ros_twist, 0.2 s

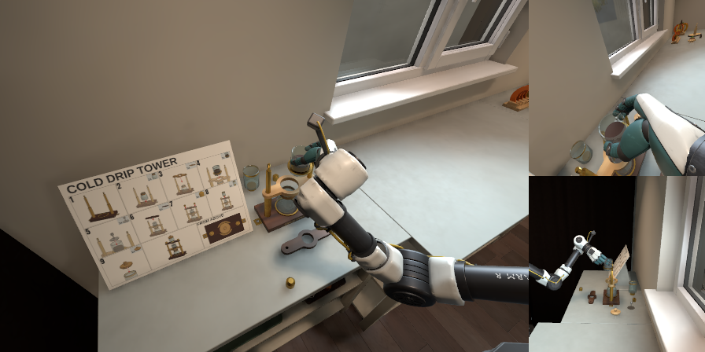R 564 -441 263, 66 -40 -64, -52 -86 0, 50, tips 15 15 125, 23 80 125, 6 80 125, -10 43 56, -22 41 51. Base. Camera 535 63 662, 19 -70 -69, -96 -27 1

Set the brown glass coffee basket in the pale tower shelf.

twist: {linear: {x: 0.070, y: -0.030, z: -0.143}, angular: {x: 0.01, y: 0.01, z: 0.04}}
gripper: {position: 0.035}
thumb: {thumb_x: 0.000, thumb_y: 0.000, thumb_z: 0.000}
index: {index_x: 0.000, index_y: 0.000, index_z: 0.000}
middle: {middle_x: 0.000, middle_y: 0.000, middle_z: 0.000}
ring: {ring_x: 0.000, ring_y: 0.000, ring_z: 0.000}
little: {little_x: 0.000, little_y: 0.000, little_z: 0.000}
cmd_vel: {linear: {x: 0.000, y: 0.000}, angular: {z: 0.00}}
